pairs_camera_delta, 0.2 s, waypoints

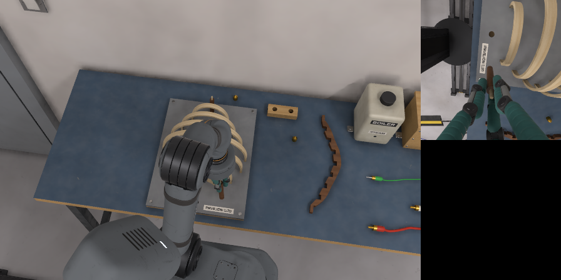R 31 134 1323, 8 49 87, -66 -63 41, 15. Base. Camera 1400, 0 -47 -88

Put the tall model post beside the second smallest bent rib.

position x=-49 y=+7 z=+6 rotation rx=+0.9 ry=-4.4 rz=-3.0 grip=-15 | base forward=+0 left=+0 turn_left=+0.0
